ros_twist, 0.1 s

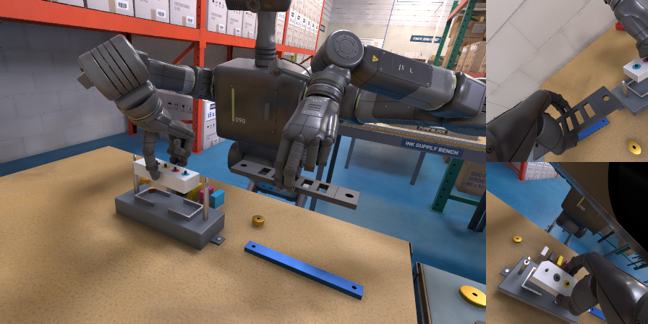R 492 -12 926, 0 0 -100, -100 9 0, 38, tips 15 21 124, 24 73 125, 7 74 125, -10 43 56, -22 42 51. L 461 237 968, 1 0 -100, -100 1 -1, 44, tips 15 -18 124, 24 -77 125, 7 -77 125, -10 -43 56, -22 -41 51. Base. Camera 884 333 1161, -84 -38 -38, -44 89 9

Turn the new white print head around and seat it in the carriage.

right_twist: {linear: {x: -0.006, y: 0.008, z: -0.102}, angular: {x: -0.01, y: 0.01, z: 0.13}}
right_gripper: {position: 0.023}
right_thumb: {thumb_x: 0.000, thumb_y: 0.000, thumb_z: 0.000}
right_index: {index_x: 0.000, index_y: 0.000, index_z: 0.000}
right_middle: {middle_x: 0.000, middle_y: 0.000, middle_z: 0.000}
right_ring: {ring_x: 0.000, ring_y: 0.000, ring_z: 0.000}
right_little: {little_x: 0.000, little_y: 0.000, little_z: 0.000}
left_twist: {linear: {x: 0.000, y: 0.000, z: 0.000}, angular: {x: 0.00, y: 0.00, z: 0.00}}
left_gripper: {position: 0.029}
left_thumb: {thumb_x: 0.000, thumb_y: 0.000, thumb_z: 0.000}
left_index: {index_x: 0.000, index_y: 0.000, index_z: 0.000}
left_middle: {middle_x: 0.000, middle_y: 0.000, middle_z: 0.000}
left_ring: {ring_x: 0.000, ring_y: 0.000, ring_z: 0.000}
left_little: {little_x: 0.000, little_y: 0.000, little_z: 0.000}
cmd_vel: {linear: {x: 0.000, y: 0.000}, angular: {z: 0.00}}
